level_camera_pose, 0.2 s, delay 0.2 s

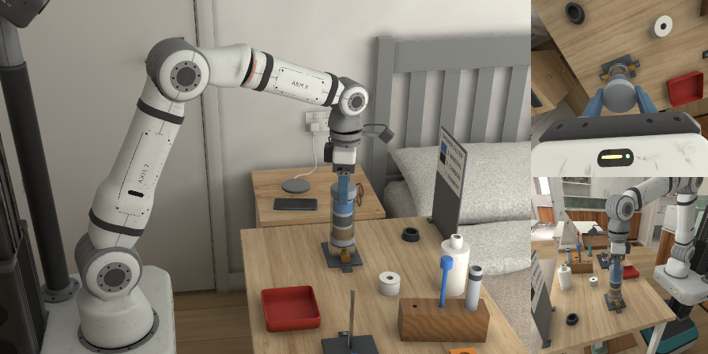R 158 664 1237, 0 100 -1, -18 -1 -98, 55. Camera 1612, -1 45 89, 100 3 0
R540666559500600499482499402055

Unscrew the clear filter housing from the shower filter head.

R539666559501600500519500402065
